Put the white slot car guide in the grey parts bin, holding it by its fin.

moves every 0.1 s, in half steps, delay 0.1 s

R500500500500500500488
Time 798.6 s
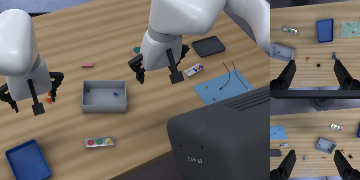C552 R529689410500600500409500460089e623636361 L449699390500600500409500460089e440635284

R493508497500506500500
R480522491500514500478
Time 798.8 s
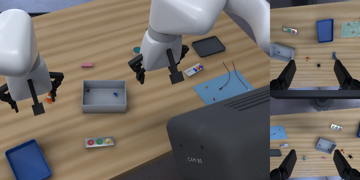C552 R529689410500600500408500461077e623636361 L449699390500600500409500460089e440635284

R462544483500522500500
R448558479500526500485
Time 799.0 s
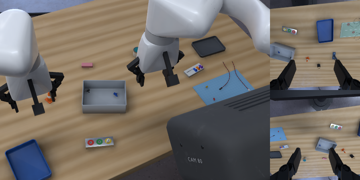C552 R525693409500600500405500467065e621636361 L449699390500600500409500460089e440635284

R439570475500528500500
R435578473500530500484
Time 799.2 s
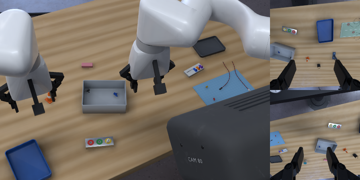C552 R519699406500600500403500477053e616635362 L449699390500600500409500460089e440635284

R438582472500530500500
R440584473501532503484
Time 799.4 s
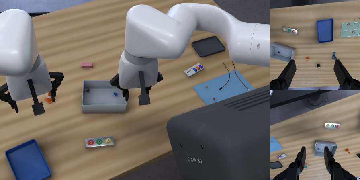C552 R514705404501600500401501485041e613634362 L449699390500600500409500460089e440635284

R443588475501532503500
R449590477501530503485
